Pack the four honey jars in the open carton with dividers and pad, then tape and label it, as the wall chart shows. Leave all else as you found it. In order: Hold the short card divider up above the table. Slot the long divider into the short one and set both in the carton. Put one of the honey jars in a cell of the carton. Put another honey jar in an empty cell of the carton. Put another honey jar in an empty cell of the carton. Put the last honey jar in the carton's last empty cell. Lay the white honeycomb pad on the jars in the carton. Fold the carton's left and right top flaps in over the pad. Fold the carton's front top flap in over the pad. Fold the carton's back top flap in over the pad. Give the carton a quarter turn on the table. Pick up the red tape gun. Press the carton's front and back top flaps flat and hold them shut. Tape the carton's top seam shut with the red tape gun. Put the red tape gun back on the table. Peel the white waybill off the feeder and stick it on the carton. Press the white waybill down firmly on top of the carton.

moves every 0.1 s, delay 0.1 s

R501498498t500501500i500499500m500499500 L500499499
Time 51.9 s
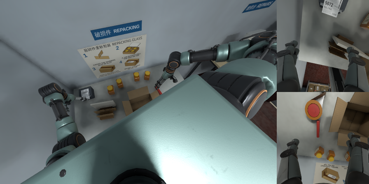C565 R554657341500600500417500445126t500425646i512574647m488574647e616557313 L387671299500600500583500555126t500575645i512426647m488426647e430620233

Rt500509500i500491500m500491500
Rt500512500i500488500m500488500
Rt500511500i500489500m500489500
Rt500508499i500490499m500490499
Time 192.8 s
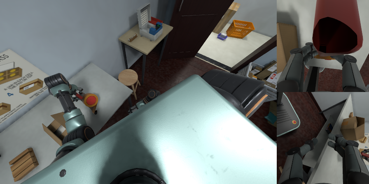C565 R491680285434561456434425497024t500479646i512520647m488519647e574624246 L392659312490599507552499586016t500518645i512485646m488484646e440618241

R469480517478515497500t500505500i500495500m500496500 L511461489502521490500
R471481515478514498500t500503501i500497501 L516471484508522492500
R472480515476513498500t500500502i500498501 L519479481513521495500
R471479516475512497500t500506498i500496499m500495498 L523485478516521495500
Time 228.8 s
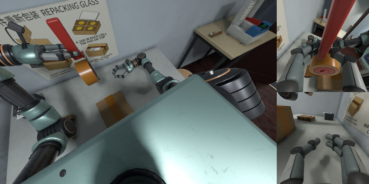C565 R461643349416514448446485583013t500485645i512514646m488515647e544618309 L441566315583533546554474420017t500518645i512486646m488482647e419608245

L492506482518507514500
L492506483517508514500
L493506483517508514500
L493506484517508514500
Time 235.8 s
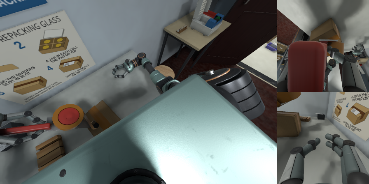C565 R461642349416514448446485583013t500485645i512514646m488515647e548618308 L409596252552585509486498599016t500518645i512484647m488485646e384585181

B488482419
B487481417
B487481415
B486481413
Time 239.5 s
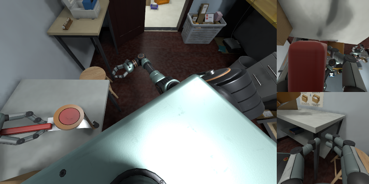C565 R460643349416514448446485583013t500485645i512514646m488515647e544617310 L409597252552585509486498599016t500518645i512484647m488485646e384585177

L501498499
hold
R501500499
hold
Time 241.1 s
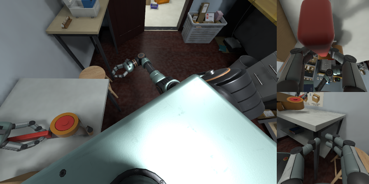C565 R460642349416514448446485583013t500485645i512514646m488515647e544617309 L396616245546589500477512597016t500518645i512483648m488486645e386584170

L494523497498500506500
L495524497498501506500
L496521497499501506500
L498516498
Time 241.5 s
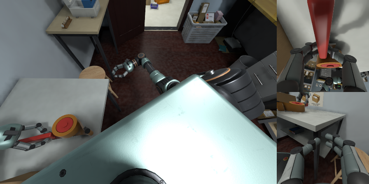C565 R460642349416514448446485583013t500485645i512514646m488515647e544617309 L393626244540591497477513597016t500517645i512483648m488484645e390591171

L499510499500500503500i500519492m500517494
L500506500
L502504500499499502500t500487495i500511496m500511497
L502503499t500499500i500501500m500502500
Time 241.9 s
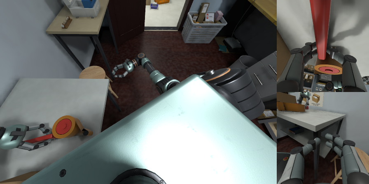C565 R460642349416514448446485583013t500485645i512514646m488515647e543618310 L392629244537593497477512597016t500516644i512483648m488483646e391592171

Lt500502501i500499500m500499500
L502503500t500503500i500498499m500499499
Lt500504500i500497499m500498499
Lt500507500i500491499m500493500
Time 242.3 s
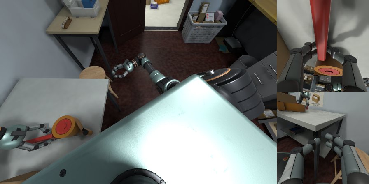C565 R460643349416514448446485583013t500485645i512514646m488515647e543617309 L391630243536593497476513596021t500519645i512481648m488481646e391593170

Lt500510500i500490499m500490500
Lt500507501i500493500m500493501
hold
hold
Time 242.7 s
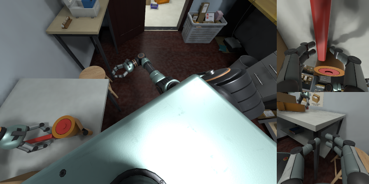C565 R460642349416514448446485583013t500485645i512514646m488515647e543617309 L391630243536593496476513596039t500528646i512472647m488472647e391593171

Lt500501500
Li500501500
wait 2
R500497499 L504499501
R500491499e500491501 L504492501e502497503
R500482500e499482501 L503484501e502487503
R501475500e500476501 L501476501e501480502
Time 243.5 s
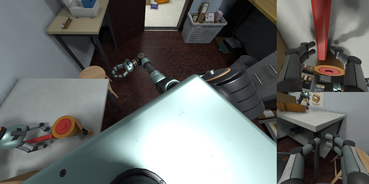C565 R460642349416514448446485583013t500485645i512514646m488515647e544616310 L392630244537593497476513596040t500529646i512472647m488472647e391592171

R502475500e500476500 L501474500e500477501
R502478499e499476501 L502477499e501479501
R501484499e498479502 L501484498e503485501
hold
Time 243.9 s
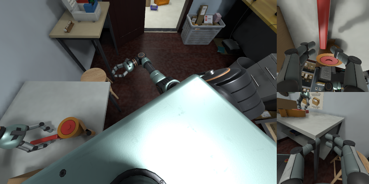C565 R460641349416514448446485583013t500485645i512514646m488515647e544618309 L392629244537593497476513596040t500529646i512472647m488472647e391593171

hold
hold
hold
hold
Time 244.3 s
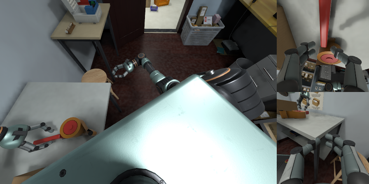C565 R461642349416514448446485583013t500485645i512514646m488515647e544617309 L392630244537593497476513596040t500529646i512472647m488472647e392594171

R501498499 L501498499
R501493500e499493501 L501493499e501496501
R501484500e499484501 L501485499e501488502
R501477500e499478501 L501477499e501481502
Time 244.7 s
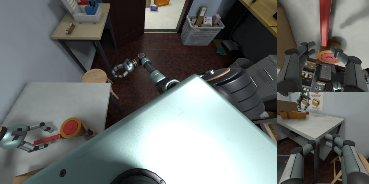C565 R461642349416514448446485583013t500485645i512514646m488515647e544617309 L392630244537593497476513596040t500529646i512472647m488472647e391593171

R501475499e499477500 L501475499e500479501
R501477499e499477501 L501477499e501480501
R501483499e498479501 L501483499e503485502
hold
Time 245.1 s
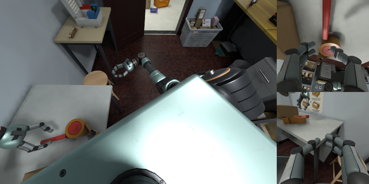C565 R461642349416514448446485583013t500485645i512514646m488515647e544618309 L392630244537593497476513596040t500529646i512472647m488472647e391593171

hold
hold
hold
L501498499
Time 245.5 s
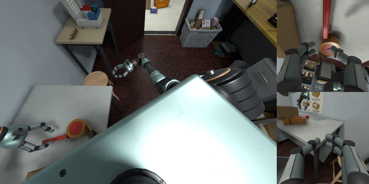C565 R461642349416514448446485583013t500485645i512514646m488515647e544617309 L392630244537593497476513596040t500529646i512472647m488472647e392594171

R500498500t500499500i500501500 L502497500
R493495503503502500500 L507491505502501500500
R483492507506504500500t500496500i500504500m500504500 L512482511505501499500
R470486513512507501500t500492500i500508500m500508500 L520469519510502497500
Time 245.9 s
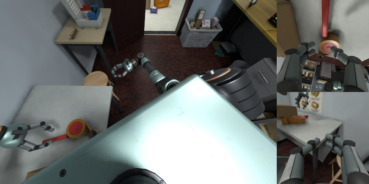C565 R457641350415516451448482584015t500483645i512515646m488515647e542617309 L395627246538593499477510597040t500529646i512472647m488472647e391594172

R460482518519510501500 L525460526514502496500
R456480519523512502500t500495500 L529456529517503496500
R457480518525513502500 L530455530519504496500
R459481517526514502500 L530454530520505495500
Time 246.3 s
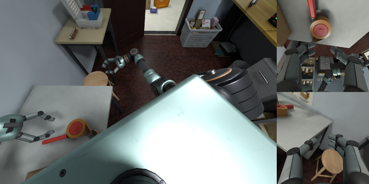C565 R442635357409525468460460582029t500476645i512522647m488522647e536617308 L404612257542589516481492598040t500529646i512472647m488472647e389592175

R461482517526514502500i500501500 L530455531521506495500
R460483517526514503500 L530455531522507495500
R460483517525513503500 L530456531523507496500
R460483517523512503500 L530455531523508496500
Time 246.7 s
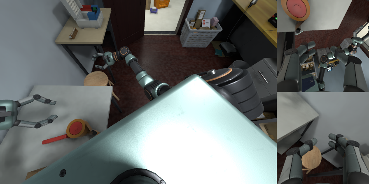C565 R422627366404527499479427565030t500476645i512523647m488523647e523617301 L418591272550577540489460591040t500529646i512472647m488472647e387595187

R464485516520510503500 L529456530522509496500
R473488512514508502500 L529456531521509497500
R482492508508505501500 L530455532521509498500
R492495504504503501500 L531455532520509498500
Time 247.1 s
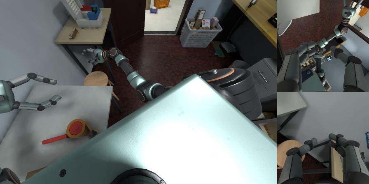C565 R410623372404523515487415550030t500476645i512523647m488523647e516614300 L428575284558562552497437578040t500529646i512472647m488472647e391602204

R499497501 L531455532518509498500
R502499499500500500500 L529457530515509499500
R502499499 L526462526512507499500
L520472519509505499500
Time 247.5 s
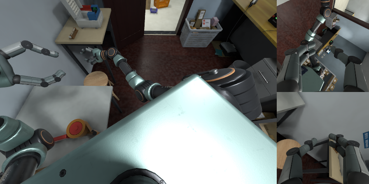C565 R409622372404523517488413548030t500476645i512523647m488523647e514613300 L441554298567547558506419559040t500529646i512472647m488472647e408603242

L513481512506503500500
L507490505
hold
hold
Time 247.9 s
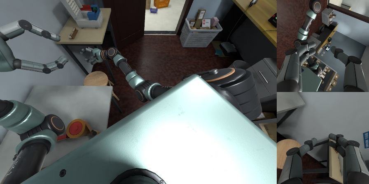C565 R409622372404523517488413548030t500476645i512523647m488523647e514613300 L444549302569544558507416554040t500529646i512472647m488472647e413600249

L500499499
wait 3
R502498500
hold
hold
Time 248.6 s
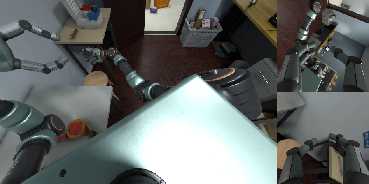C565 R409622372404523517488413548030t500476645i512523647m488523647e514613300 L444549302569543558507416554040t500529646i512472647m488472647e413600249

hold
B500501502
B498503507
B496506515
B494509523
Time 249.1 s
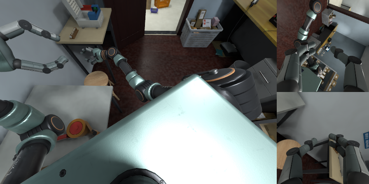C565 R409622372404523517488413549030t500476645i512523647m488523647e514613299 L444549302569544558507416554040t500529646i512472647m488472647e413600249

B493512531
B491515538
B489518546
B486521553
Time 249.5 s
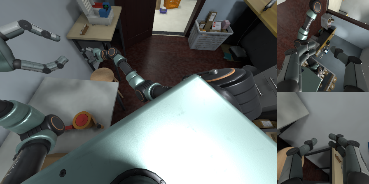C565 R409622372404523517488413549030t500476645i512523647m488523647e512613298 L444549302569544558507416554040t500529646i512472647m488472647e412600246

B484523560
B483525564
B482527570
B481528575
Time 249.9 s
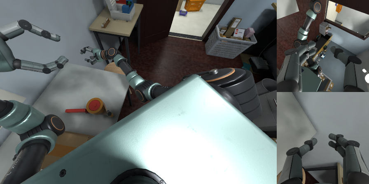C565 R409622372404523517488413548030t500476645i512523647m488523647e514613299 L444549302569544558507416554040t500529646i512472647m488472647e413600249

B480529578
B479531582
B478532583
B477532585
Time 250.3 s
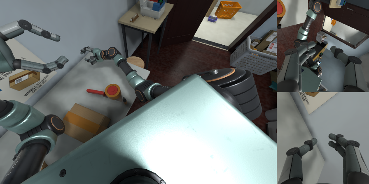C565 R409622372404523517488413549030t500476645i512523647m488523647e514613299 L444549302569544558507416554040t500529646i512472647m488472647e413600249

B477532586
R502498498 B478532586
B477533587
B478532585
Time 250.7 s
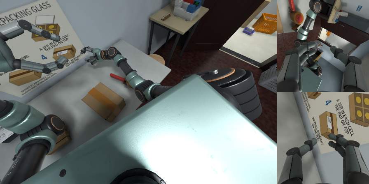C565 R409622372404523517488413549030t500476645i512523647m488523647e511613297 L444549302569544558507416554040t500529646i512472647m488472647e411600244

B479531582
B479531581
B480529575
B482527570
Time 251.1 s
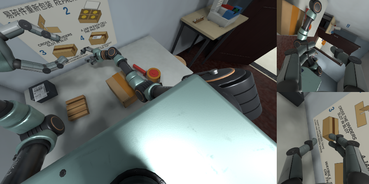C565 R409622372404523517488413548030t500476645i512523647m488523647e512613298 L444549302569543558507416554040t500529646i512472647m488472647e412600245

B483525566
B485523560
L502499501500500500500 B486521555
L502499500 B488518548
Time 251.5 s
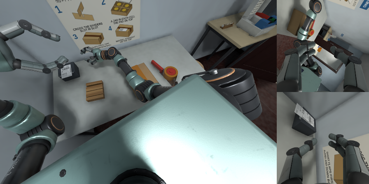C565 R409622372404523517488413548030t500476645i512523647m488523647e515613300 L444549302569543558507416554040t500529646i512472647m488472647e413600249

B490515540
B492512532
B494510524
B496507517
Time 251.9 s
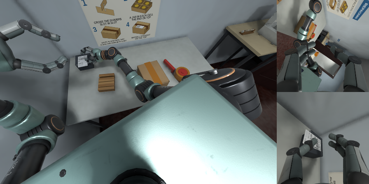C565 R409622372404523517488413548030t500476645i512523647m488523647e514613300 L444549302569543558507416554040t500529646i512472647m488472647e413600248

B498503509
hold
hold
hold
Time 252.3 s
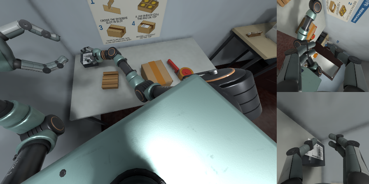C565 R409622372404523517488413548030t500476645i512523647m488523647e515613300 L444549302569543558507416554040t500529646i512472647m488472647e414600250

hold
hold
L500500498
R501505499e499505502 L501505499e500506500
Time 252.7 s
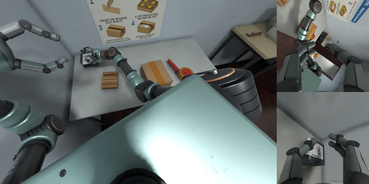C565 R409622372404523517488413548030t500476645i512523647m488523647e514613300 L444549302569543558507416554040t500529646i512472647m488472647e413600249

R501513500e499513502 L501514500e501515501
R501521500e500520502 L501521500e501522500
R500523500e500521501 L501523500e501524499
R501522499e500521501 L501522499e500523500
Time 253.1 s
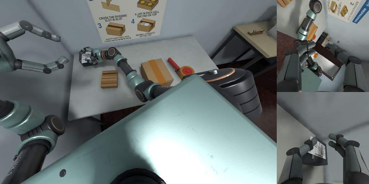C565 R409622372404523517488413548030t500476645i512523647m488523647e514613300 L444550302569543558507416554040t500529646i512472647m488472647e413601249

R501515499e499519501 L501515499e499517502
L501506499
hold
hold
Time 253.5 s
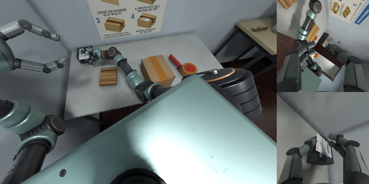C565 R409622372404523517488413549030t500476645i512523647m488523647e514613300 L444549302569543558507416554040t500529646i512472647m488472647e413600249

hold
hold
R499504499
R497508500
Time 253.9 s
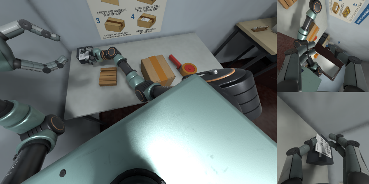C565 R409622372404523517488413548030t500476645i512523647m488523647e514613300 L444549302569543558507416554040t500529646i512472647m488472647e413600249

R495513501
R493516503
R491512506
R491505509
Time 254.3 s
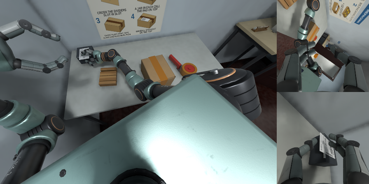C565 R407627373404523516488413549030t500476645i512523647m488523647e513611301 L444549302569543558507416554040t500529646i512472647m488472647e413600249

R492501509
R494500508
R496499506
R498499504
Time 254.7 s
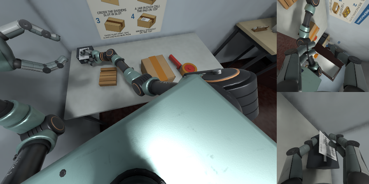C565 R403629377404522516488413548030t500476645i512523647m488523647e510605307 L444549302569543558507416554040t500529646i512472647m488472647e413600249

R499499501
hold
R501498499
Rt500504500i500496500m500495500
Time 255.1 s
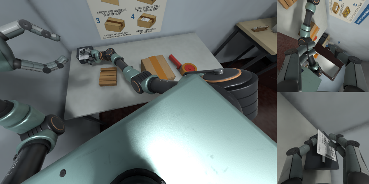C565 R402629378404523517488413548030t500476645i512523647m488523647e509604308 L444549302569543558507416554040t500529646i512472647m488472647e413600249

Rt500505500i500495500m500494500
Rt500505500i500495500
Rt500505500i500495500m500494500
Rt500505500i500495500m500494500
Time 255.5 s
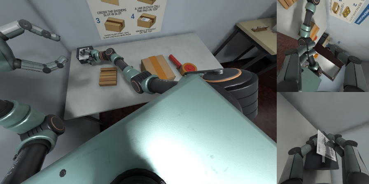C565 R402629378404523517488413548019t500482645i512518647m488517647e509604308 L444549302569543558507416554040t500529646i512472647m488472647e413600249

Rt500505500i500495500m500494500
Rt500505500i500495500m500494500
Rt500505500i500495500m500494500
Rt500505500i500495500m500494500
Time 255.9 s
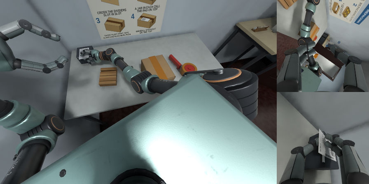C565 R402629378404523517488413548008t500487645i512513647m488511647e509604308 L444549302569543558507416554040t500529646i512472647m488472647e413600249

Rt500505500i500495500m500497499
Rt500499500i500495500m500499499
Rt500499500i500495500
Rt500503499i500499499m500495498
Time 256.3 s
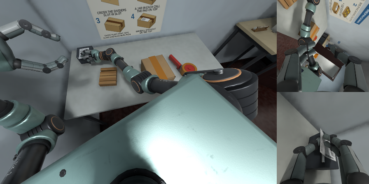C565 R402629378404523517488413548003t500489646i512507647m488510647e509604308 L444549302569543558507416554040t500529646i512472647m488472647e413600249

Rt500508497i500498498m500492497
Rt500511496i500496497m500490496
Rt500508496m500490496
Rt500507497m500489496
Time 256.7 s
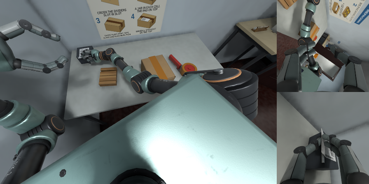C565 R402629378404522517488413548000t500492645i512505645m488509647e509604308 L444549302569543558507416554040t500529646i512472647m488472647e413600249

hold
hold
R502497497
R502493496
R503487492
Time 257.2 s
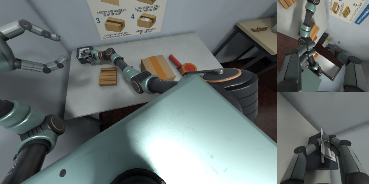C565 R402628378404523517488413548000t500493645i512505645m488508647e510605307 L444549302569543558507416554040t500529646i512472647m488472647e413600249

R503480490i500495498
R503472490m500494497
R502467491t500505498i500495498m500495498
R502465492t500504498i500496498m500496498
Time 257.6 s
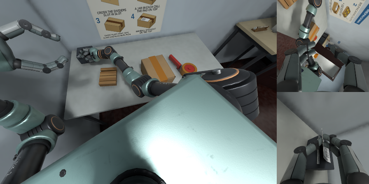C565 R403622375404523517488413548000t500493645i512506645m488506646e510608304 L444549302569543558507416554040t500529646i512472647m488472647e413600249

R502466493
R502473494
R502482496i500496499
R501491498
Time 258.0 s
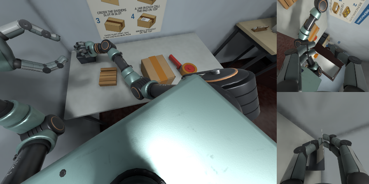C565 R403608372404523517488413549000t500492645i512506645m488506646e509608301 L444549302569543558507416554040t500529646i512472647m488472647e413600249

hold
R501499499
hold
R500497500
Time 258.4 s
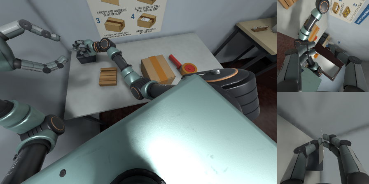C565 R403607372404523517488413549000t500492645i512506646m488506646e509608301 L444549302569543558507416554040t500529646i512472647m488472647e413600249

R495490504
R489480508501499499500
R481468513502498498500
R477462516502497498500
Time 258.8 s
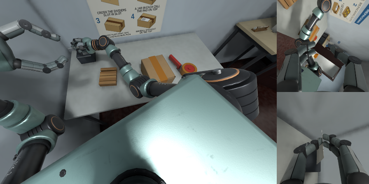C565 R401603374404523516487413548000t500492645i512506646m488506646e507605304 L444549302569543558507416554040t500529646i512472647m488472647e413600249

R481466514502497498500
R489478509t500504499i500496498m500497499
R495489504
R499495500
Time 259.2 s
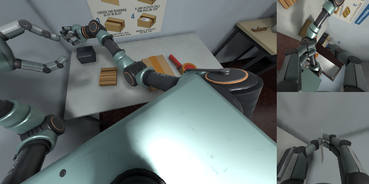C565 R393591379404525513483412545000t500492645i512506646m488506646e501591313 L444549302569543558507416554040t500529646i512472647m488472647e413600249

hold
hold
hold
hold
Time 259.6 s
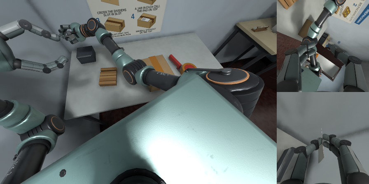C565 R392590380404525513483412545000t500492645i512506646m488506647e501590313 L444549302569543558507416554040t500529646i512472647m488472647e413600249

B498497497
B493490490
B484480479
B475469468
